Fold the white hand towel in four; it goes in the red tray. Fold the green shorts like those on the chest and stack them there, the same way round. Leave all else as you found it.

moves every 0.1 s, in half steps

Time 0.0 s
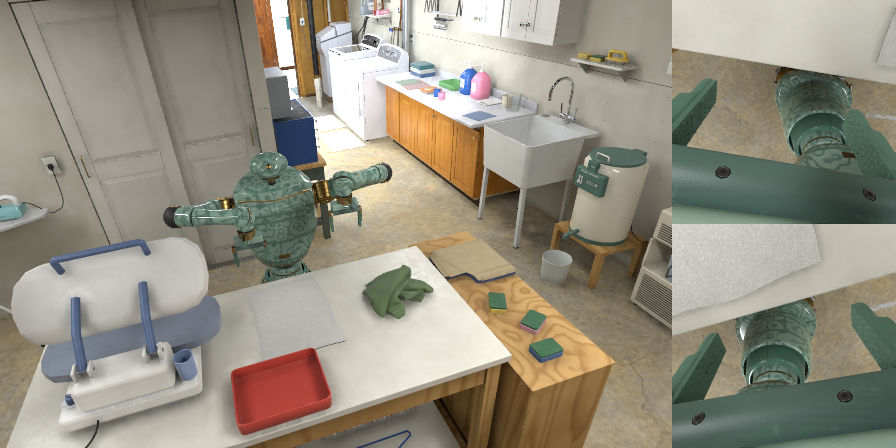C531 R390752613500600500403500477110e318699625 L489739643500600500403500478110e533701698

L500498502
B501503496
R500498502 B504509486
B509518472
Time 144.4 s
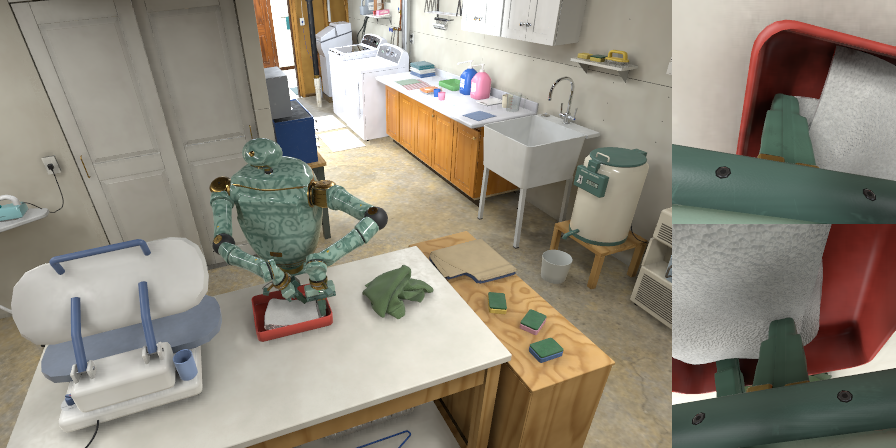C531 R443781580553584513476500597000e361735622 L461787564503599487403499476000e518707607

R499502508
R497502508
R499502508
R499502508
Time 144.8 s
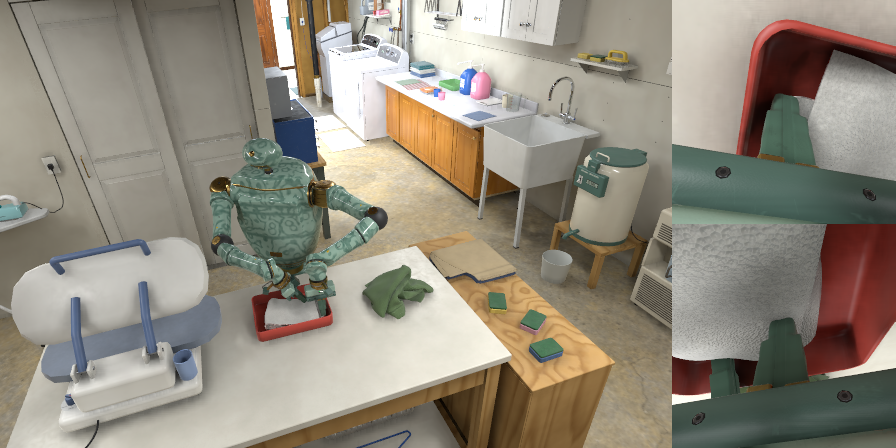C531 R443781582553584513476500597000e359736622 L461787564503599487403499476000e518707607

R497502508
R497502510
R499502510
R499502510
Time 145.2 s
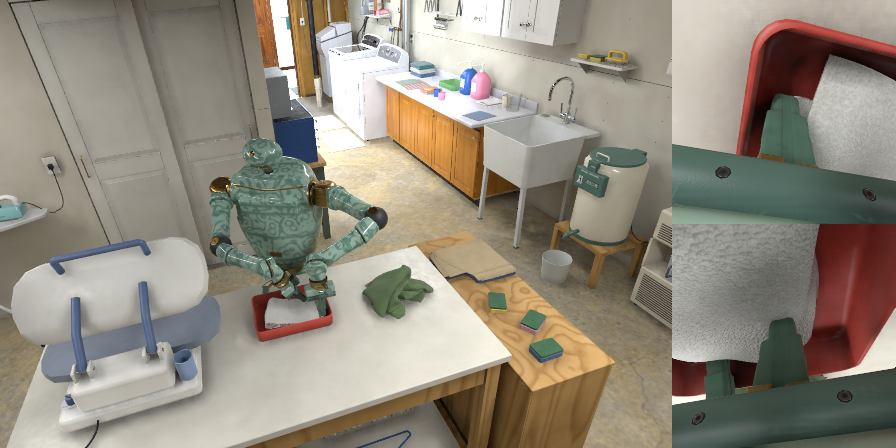C531 R442781583553584513476501597000e357736623 L461787564503599487403499476000e518707607

R499502508
R497502508
R497502508
hold
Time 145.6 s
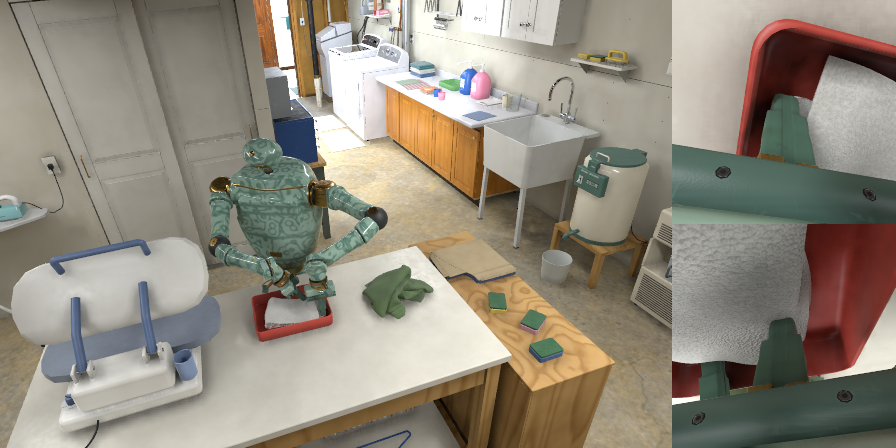C531 R442781585553584513476500597000e356737623 L461787564503599487403499476000e518707607

hold
R498494500
R496488499
R492480497
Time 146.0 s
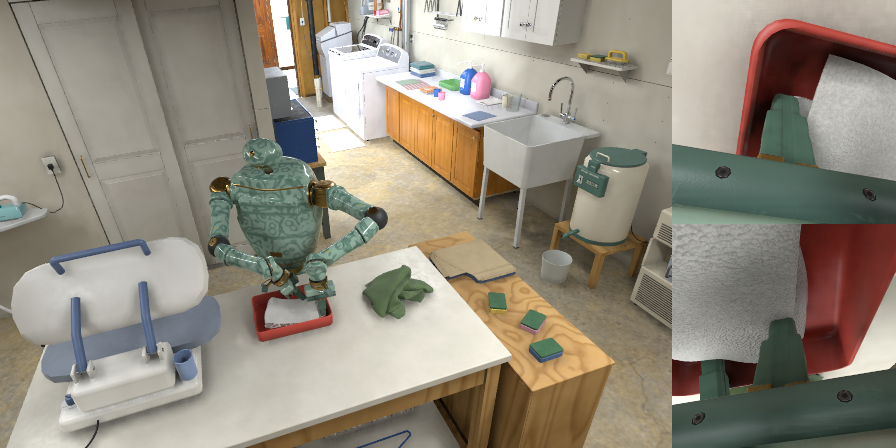C531 R441781585553584513476500597000e355737623 L461787564502599487403499476000e518707607

R489476492
R486478486
R487484480
R490492474
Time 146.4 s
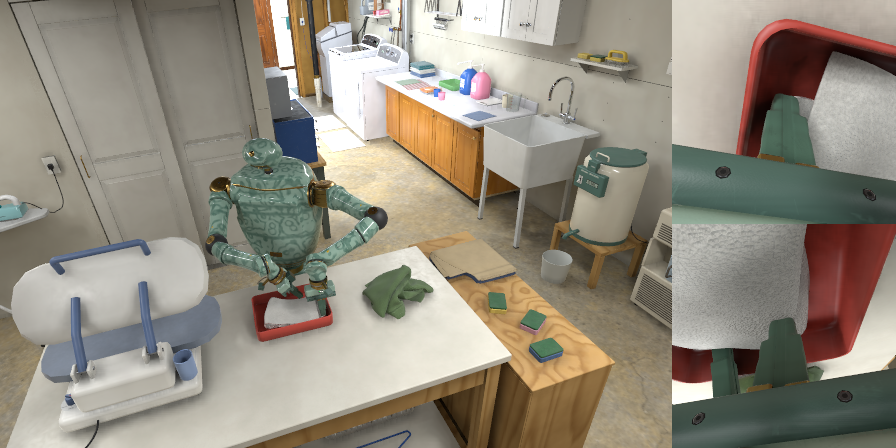C531 R439776582553584513476500597000e354734621 L461787564503599487403499476000e518707607

R494496471
R498502469
R504508472
R505516479
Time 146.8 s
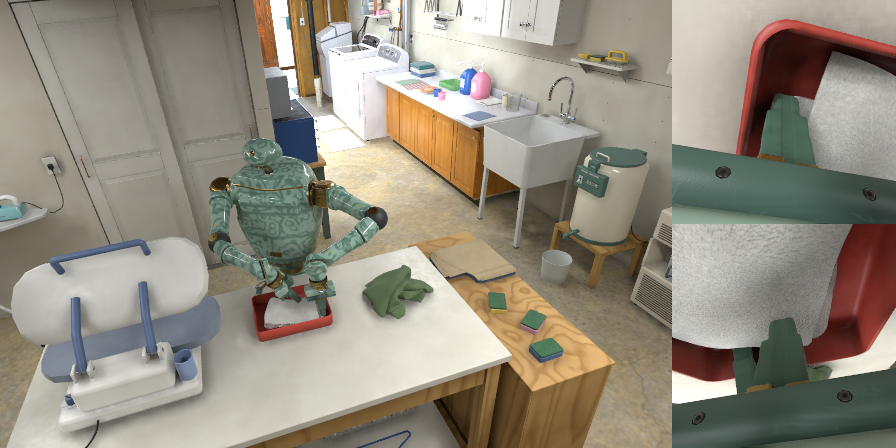C531 R438776576553584513476500597000e359731621 L461787564503599487403499476000e518707607

R506522487
R505522495
R504516499
R502510500
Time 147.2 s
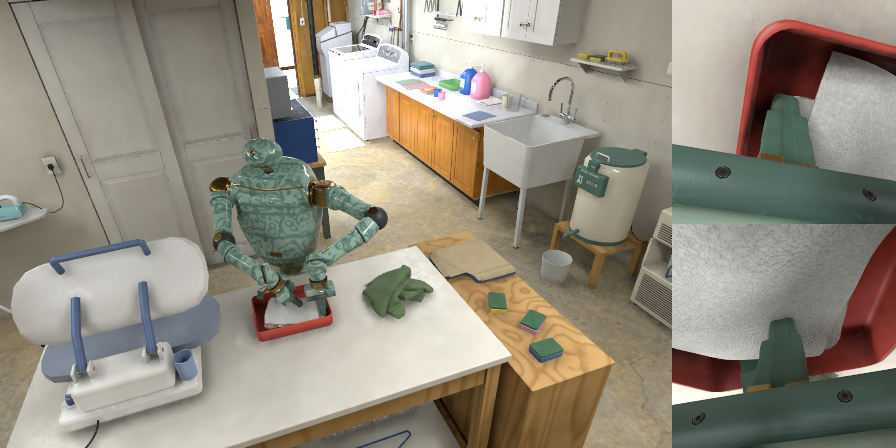C531 R439780574553584513476500597000e362731621 L461787564503599487403499476000e518707607

hold
hold
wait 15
R500500502
R499502506
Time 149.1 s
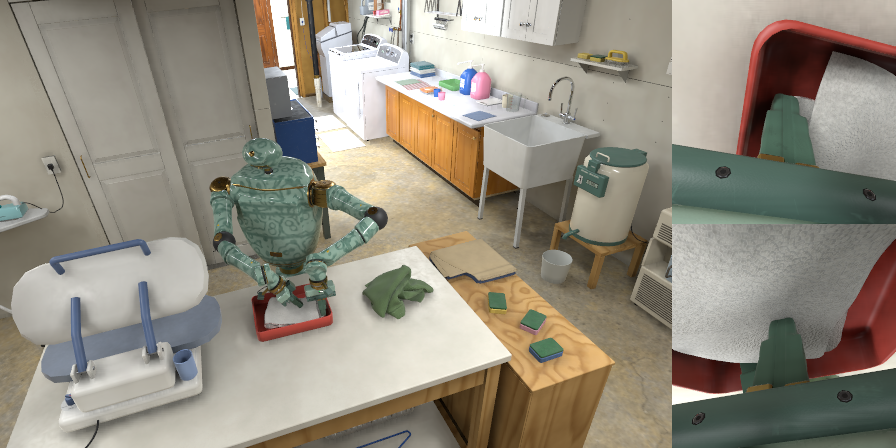C531 R439781574553584513476500597000e362732621 L461787564503599487403499476000e518707607

R499502510
R498502512
R498502512
R498500512
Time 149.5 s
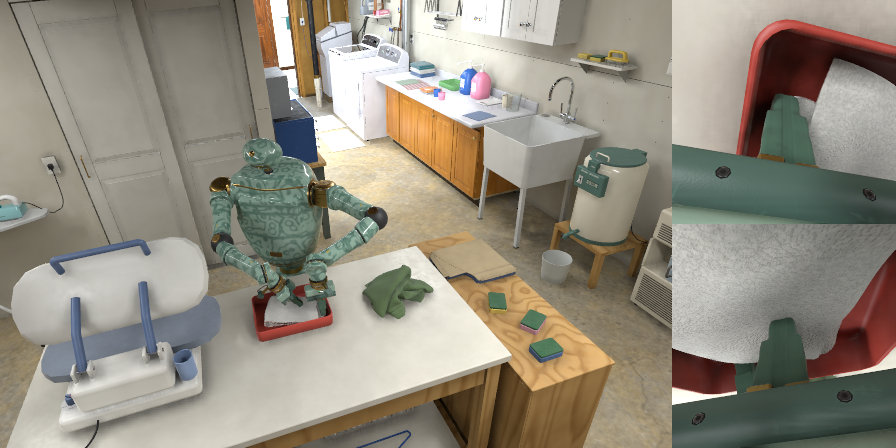C531 R439781576553584513476501597000e360733622 L461787564503599487403499476000e518707607

R498500512
R496502512
R496502512
R498502512
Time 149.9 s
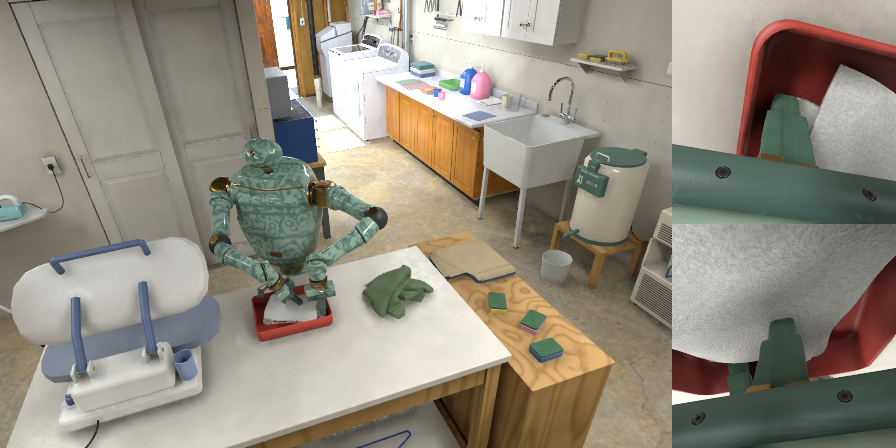C531 R438781578553584513476501597000e357734622 L461787564503599487403499476000e518707607

R498502512
R498502512
R498502512
R498500514
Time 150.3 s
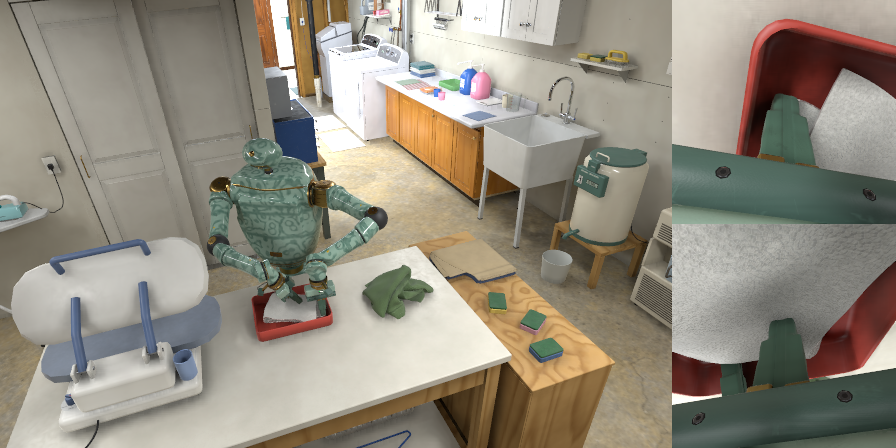C531 R438781580553584513476501597000e355735622 L461787564503599487403499476000e518707607

R498500514
R498502512
R498502512
R498502512
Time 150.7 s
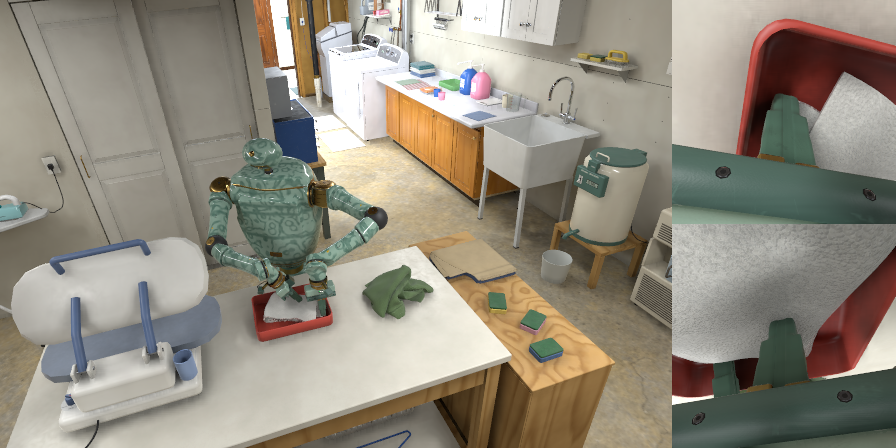C531 R438781583553584513476501597000e353736622 L461787564502599487403499476000e518707607

R498502512
R496502512
R497500510
R499502506
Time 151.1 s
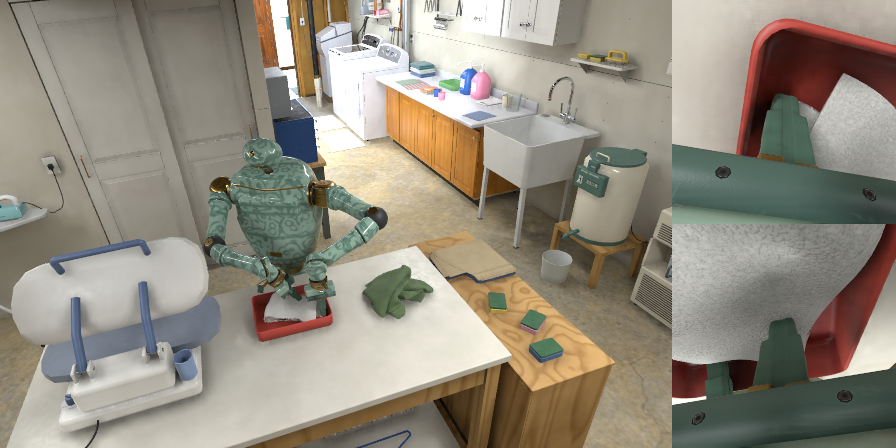C531 R437781585553584513476501597000e351737623 L461787564502599487403499476000e518707607

hold
hold
hold
R498484502502500502536
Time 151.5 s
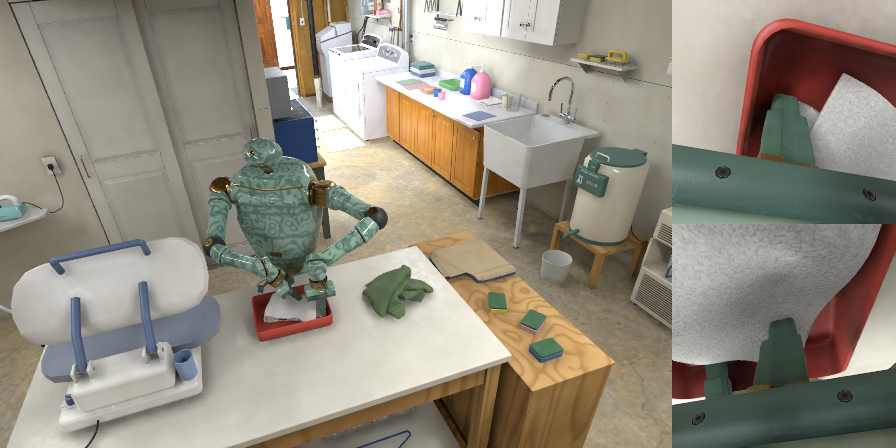C531 R437781585553584513476500597000e351737623 L461787564502599487403499476000e518707607

R494466499501500504500
R487448494499500506500
R479436493497498510500
R466444497496488516500
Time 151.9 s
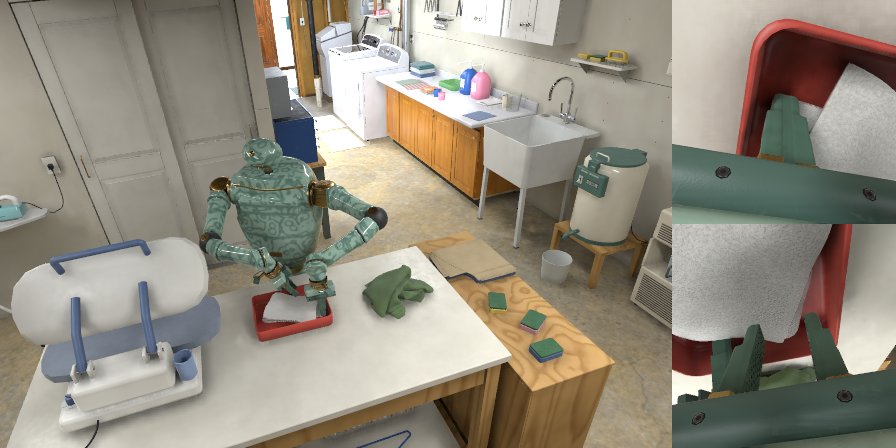C531 R434769584548587512475500597036e349730620 L461787564503599487403499476000e518707607

R453460501493480521500
R451474507493474521500
R454482510493470519500
R456488510493468519500
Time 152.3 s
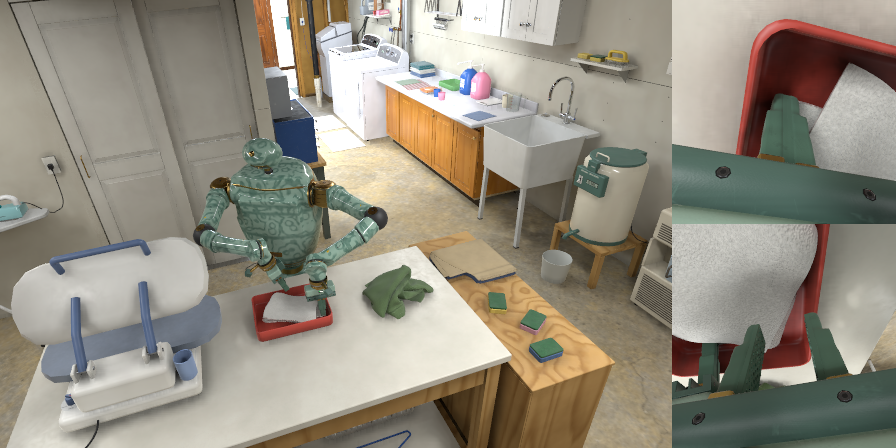C531 R424764586532594515456500590036e346719618 L461787564503599487403499476000e518707607

R458490512492468517500
R458490512492466517500
R458492514492466515500
R462492515490468515500
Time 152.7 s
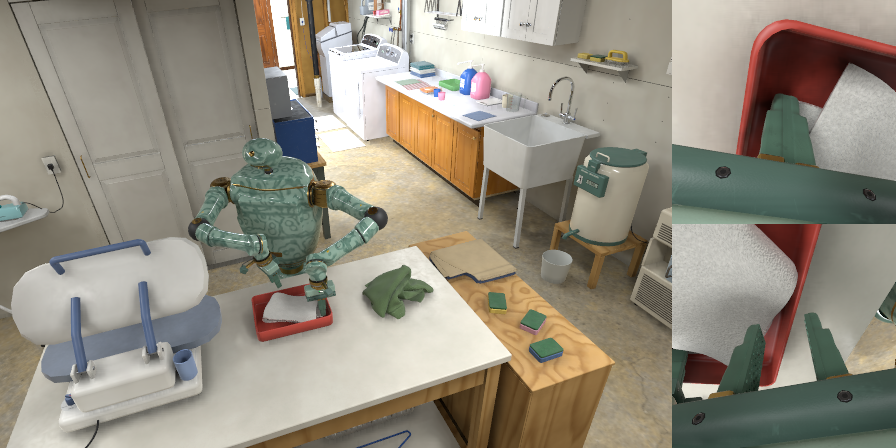C531 R415763589517597514436500577036e343712617 L461787564502599487403499476000e518707607

R462492515490468513500e482478501
R462494515488466510500
R464494515489466508500
R464494515487466508500
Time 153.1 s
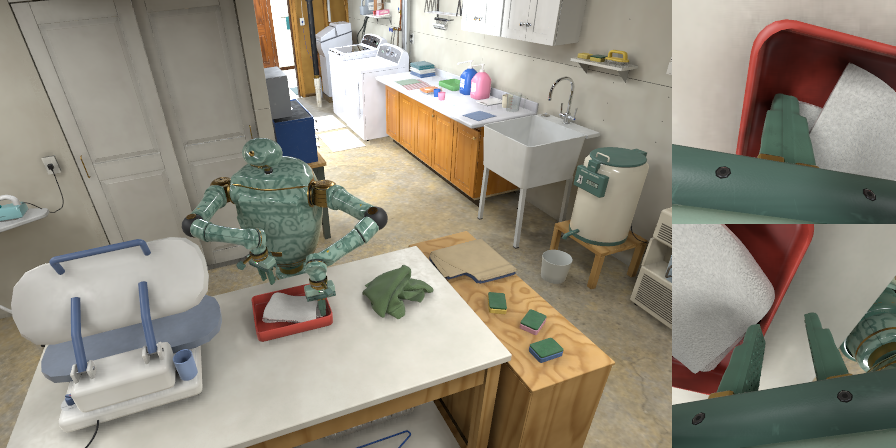C531 R406761592507599508419501559036e338707618 L461787564503599487403499476000e518707607

R465494515487466508500
R467494516487466506500
R469494516489466507500
R471494516489468505500
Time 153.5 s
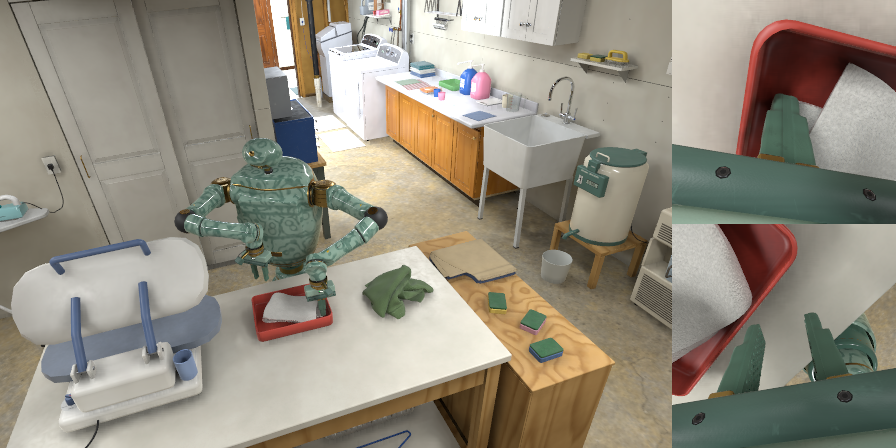C531 R400760595502600500408501539036e331702619 L461787564503599487403499476000e518707607

R473494516487466504500
R473496516487466504500
R475496517487466504500
R479496517490466503500e472492510
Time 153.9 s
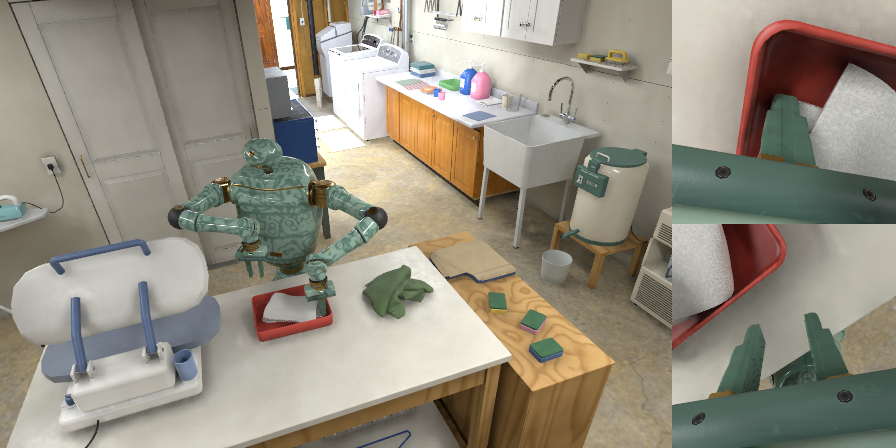C531 R394759599500599489401501511036e325698621 L461787564503599487403499476000e518707607

R481498518490468503500e472496510
R484498514492474503500
R488498510494480501500
hold
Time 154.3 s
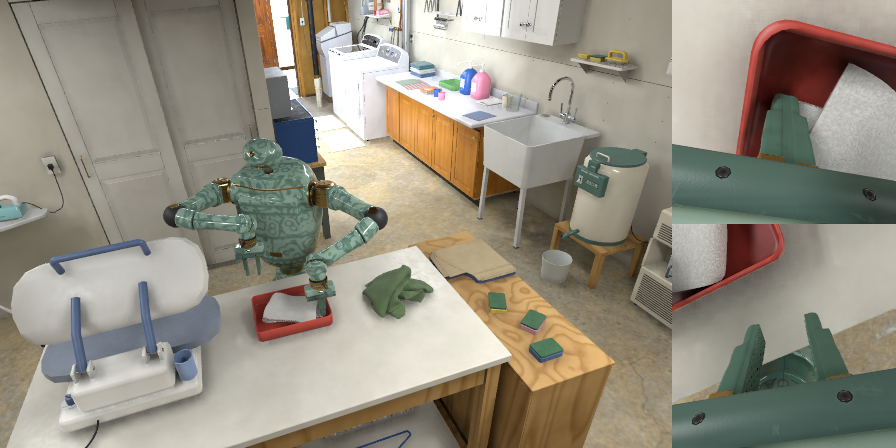C531 R391759602501599483400500493036e320697623 L461787564503599487403499476000e518707607

R500500502498496500500
hold
hold
L500506502
L496506499
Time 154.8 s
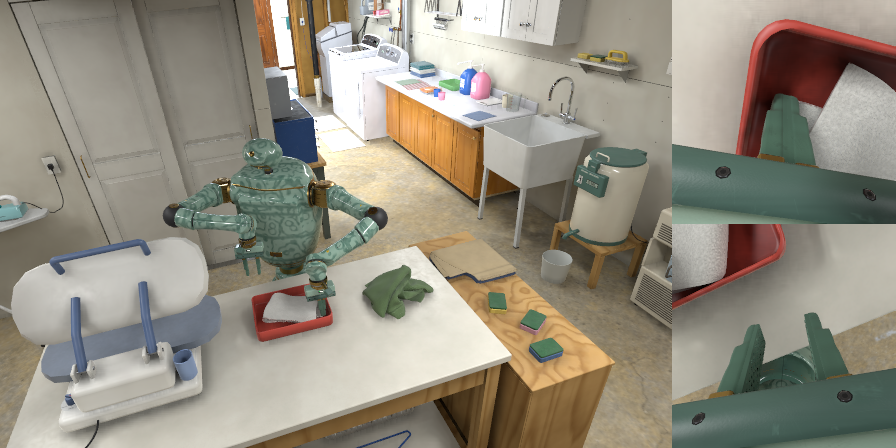C531 R391759602501599483400500492036e319697624 L461787564503599486403499476000e518707606

L494506499
L492504499
L490504499
L490504499
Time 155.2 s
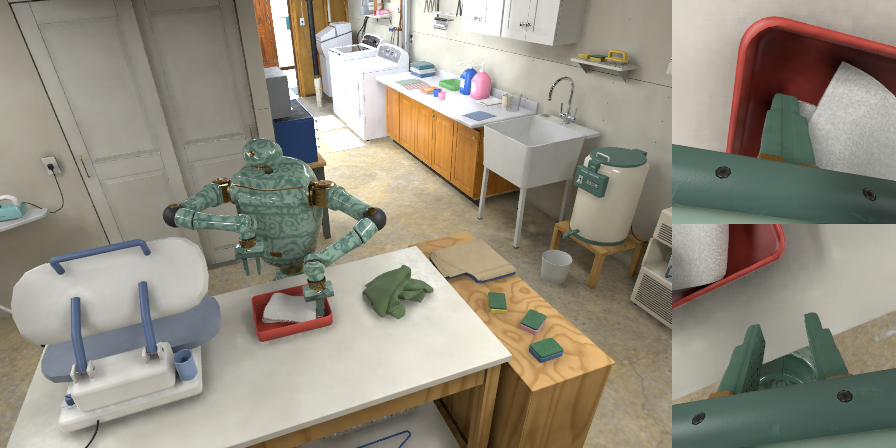C531 R391759602501599483400500493036e319697623 L459787564503599487403500476000e516707605

L490504499
L490504499
L490504499
L490504501
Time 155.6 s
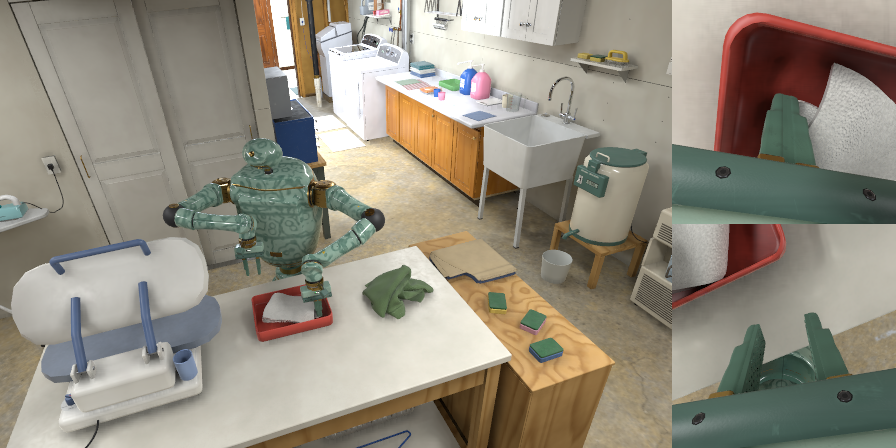C531 R391759602501599483400500493036e319697623 L457787563503599487403500476000e515707604

L492504501
hold
L498504500
hold
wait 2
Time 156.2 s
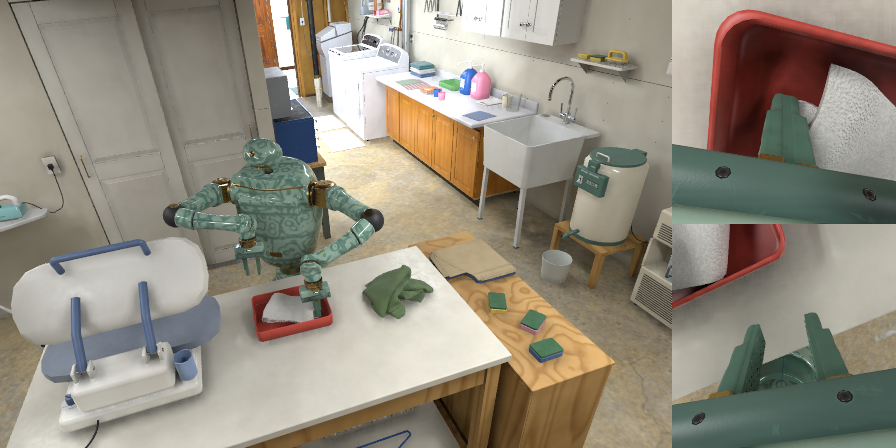C531 R391759602501599483400500493036e319697623 L456787563503599487403499476000e514707604

L500494502502506500500
L500484502504514501500
L500472502506524501500
L502464502506532501500
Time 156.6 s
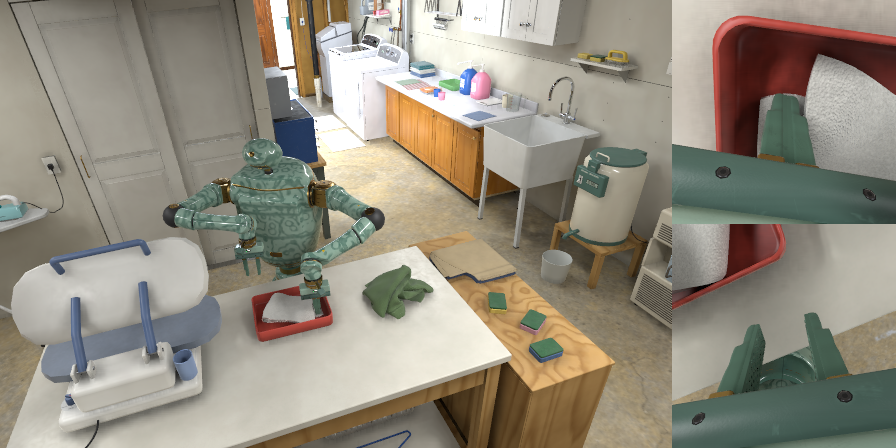C531 R391759602501599483400500493036e319697623 L456783563501599490401500489000e515706604

L502466502506536499500
L501478504506536499500
L500486502506534499500
L500488502504534499500
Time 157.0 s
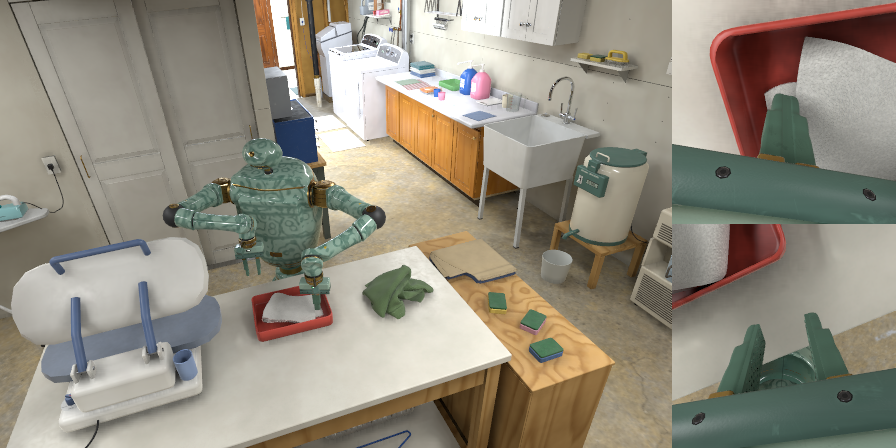C531 R391759602501599483400500493036e319697623 L456779564499600493401500512000e516705605

L502490502504536499500
L501492504504534499500
L502492502504534499500
L502492502504536499500
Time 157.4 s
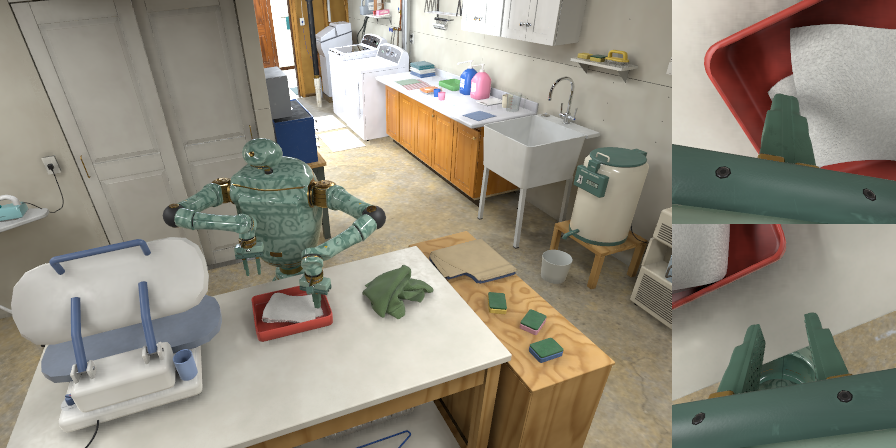C531 R391759602501599483400500493036e319697623 L456776564499600497409500540000e516705605

L502494502504534499500
L501496504504534499500
L500496502502534498500
L500498502502534498500
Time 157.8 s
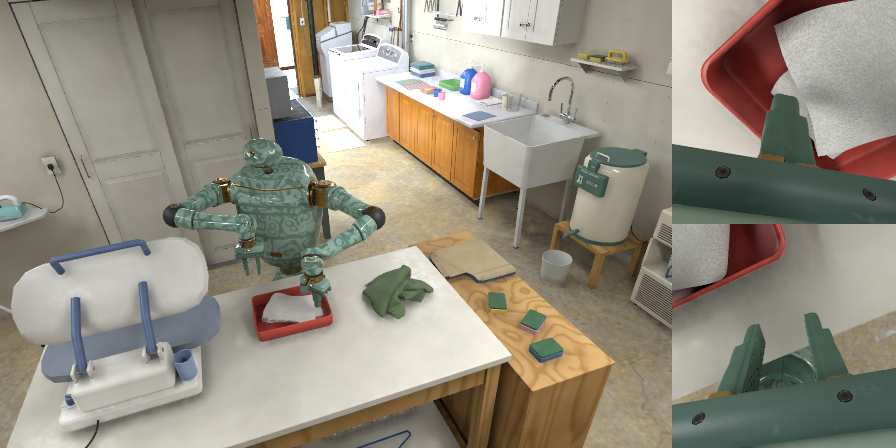C531 R391759602501599483400500493036e319697623 L457776564500600500422500563000e516705605

L500498502502528500500
L502498502500520500500
hold
L500500500500504500500
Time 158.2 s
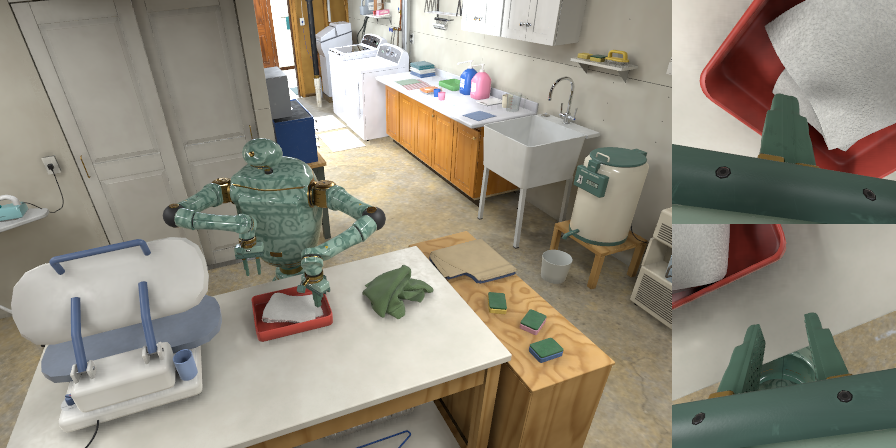C531 R391759602501599483400500493036e319697623 L457776565500600500430500572000e516706605

hold
hold
L502498502500506500540
L501500504500512502540
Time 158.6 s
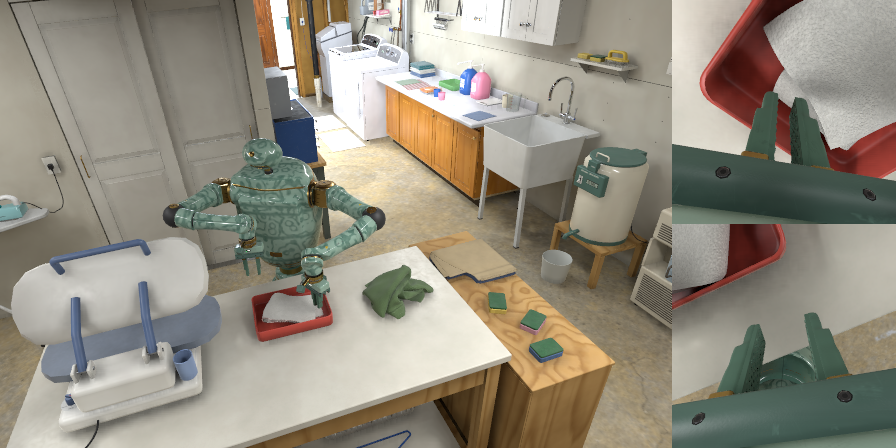C531 R391759602501599483400500493036e319697623 L457776565500600500433499574028e516706605

L501502506502520502539
L503502507501528504500
L503504505501530504500
L503506507501532504500
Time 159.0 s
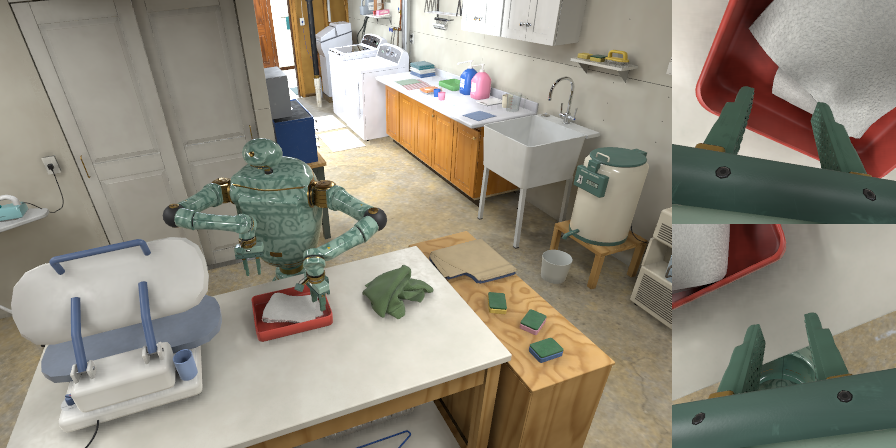C531 R391759602501599483400500493036e319697623 L457776565497600502447497584052e517707606

L503512507501532504500e505504505
L503514507501530504500
L503518507500526502500
L503522507500522500500
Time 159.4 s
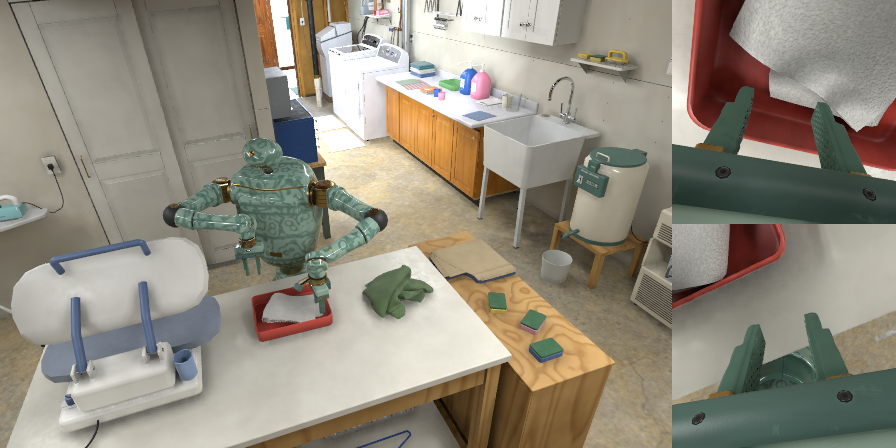C531 R391759602501599483400500493036e319697624 L458780567496600504469495595052e518709607

L503526507500516500500
L501524504500510500500
L502520502500506500500
L500514500
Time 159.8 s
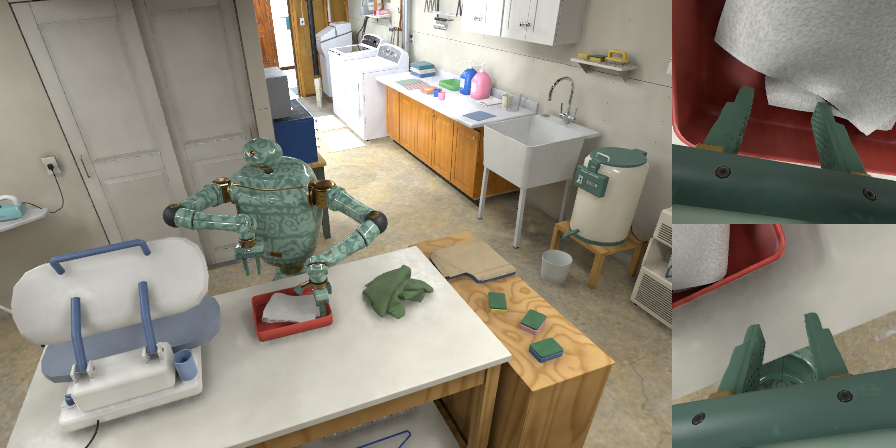C531 R391759602501599483400500493036e319697624 L459785567496600504476495597052e518712607

hold
L500502502
hold
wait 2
L500502500
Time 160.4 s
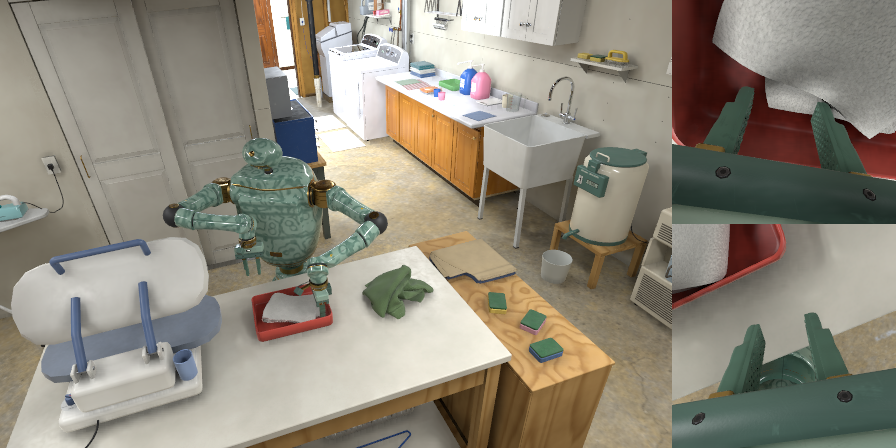C531 R391759602501599483400500493036e319697624 L459786568496600504475495597052e518712607

L500504500
L500504502
L500504502
L500506502
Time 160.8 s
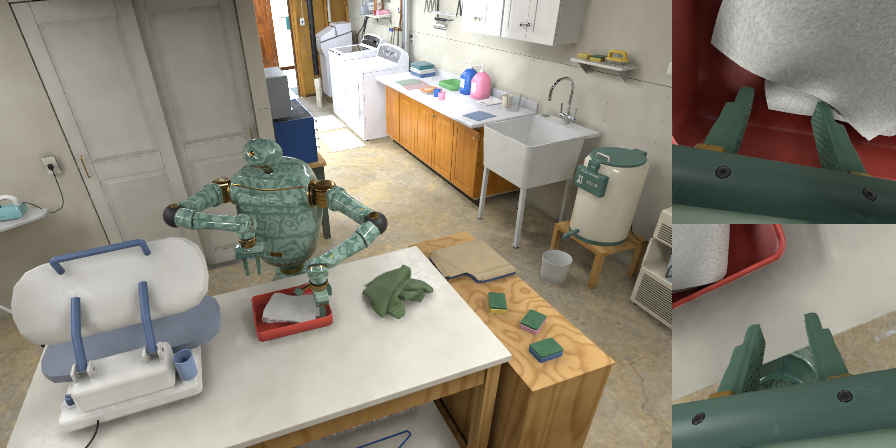C531 R391759602501599483400500493036e319697624 L458787568496600504475495597052e518712607

hold
L500504502
hold
L500504500
hold
hold
L500506502
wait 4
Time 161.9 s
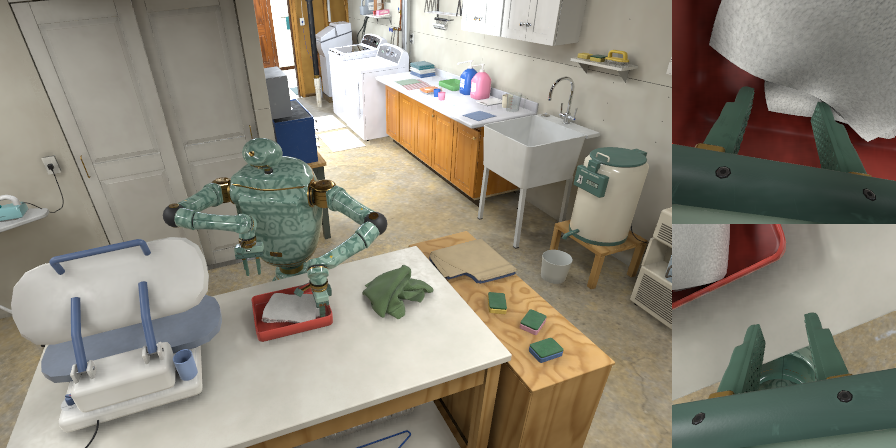C531 R391759602501599483400500493036e319697624 L458787568495600504475495597052e517713606

L502504500500500500484
hold
hold
hold
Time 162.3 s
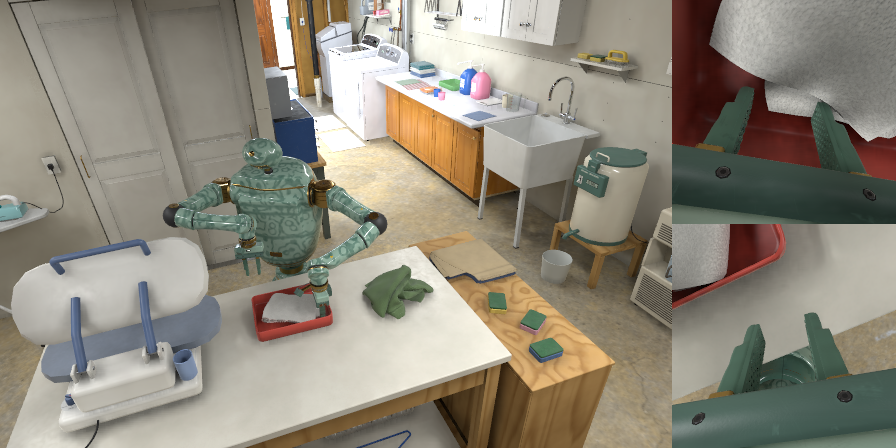C531 R391759602501599483400500493036e319697624 L458787568495600505475494597040e517713606

hold
hold
hold
L500502502
hold
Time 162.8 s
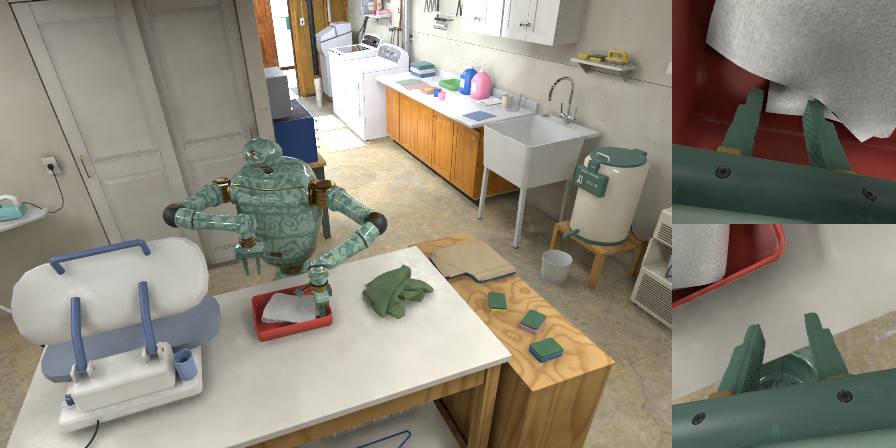C531 R391759602501599483400500493036e319697624 L458788568495600505475494597036e517713606

hold
hold
L500502500498500500490
L500504500498500500490
L500504502500500500492
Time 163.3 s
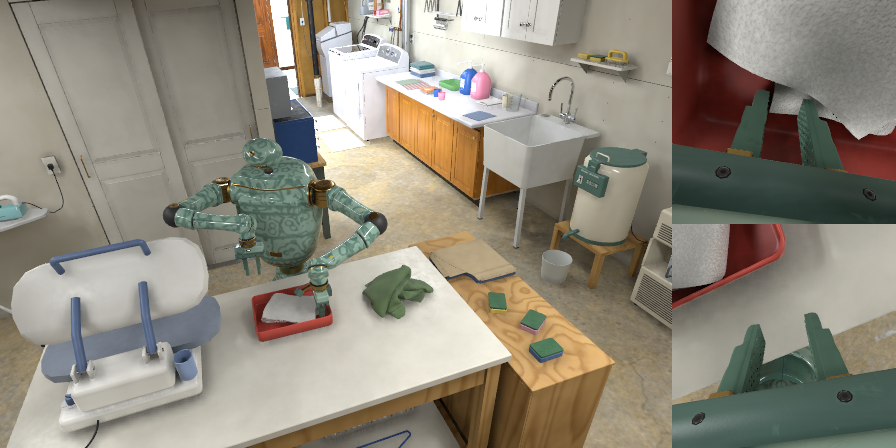C531 R391759602501599483400500493036e319697624 L458788567495600504475495597027e517713607

hold
L500506502
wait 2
L500504502500502500490
L500504502500502500490
